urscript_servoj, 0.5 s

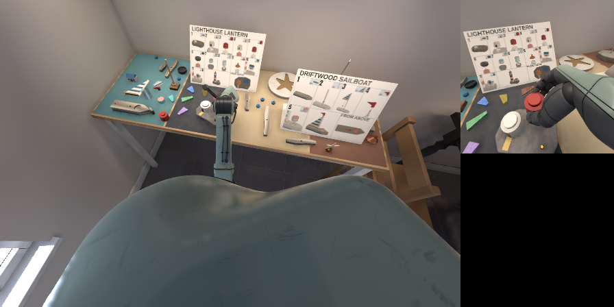R joints 33 17 100 -2 -65 56, 668 -335 124, 62 16 -77, 26 -97 1, 47, tips 20 23 149, 31 89 150, 8 90 150, -13 51 67. Torso joints 667. Base. Head -32 63. Camera 84 -34 788, 39 -24 -89, -53 -85 0
servoj([0.5700, 0.2959, 1.7539, -0.0366, -1.1362, 0.9760])
rq_move(150)
set_thumb([0.020, 0.023, 0.149])
set_index([0.031, 0.089, 0.150])
set_middle([0.008, 0.090, 0.150])
set_ring([-0.013, 0.051, 0.067])
set_torso([0.667])
set_base([0.000, 0.000, 0.0000])
set_head([-0.5607, 1.0950])

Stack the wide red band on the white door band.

servoj([0.4372, 0.3289, 1.6910, -0.1590, -1.1187, 1.1187])
rq_move(183)
set_thumb([0.021, 0.038, 0.146])
set_index([0.030, 0.081, 0.149])
set_middle([0.008, 0.080, 0.148])
set_ring([-0.013, 0.050, 0.068])
set_base([0.000, 0.000, 0.0002])
